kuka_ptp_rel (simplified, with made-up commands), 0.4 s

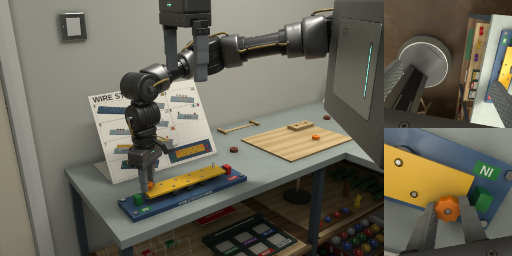R joints 81 15 -99 64 -76 -3 158, 604 -175 59, 0 0 -100, 32 95 0, 28. L joints 149 10 -127 107 -49 49 -145, 458 107 442, 0 -1 -100, 50 -87 0, 110. Torso joints 739. Base. Camera 396 734 554, 8 -94 -33, -100 -7 -3

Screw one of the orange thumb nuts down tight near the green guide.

R: PTP_REL {A1 0.21, A2 -0.09, A3 -0.31, A4 0.10, A5 0.09, A6 0.24, A7 -1.61}
R: GRIP(38.6)
L: PTP_REL {A1 -0.06, A2 0.01, A3 -0.09, A4 -0.09, A5 0.00, A6 0.01, A7 -0.12}
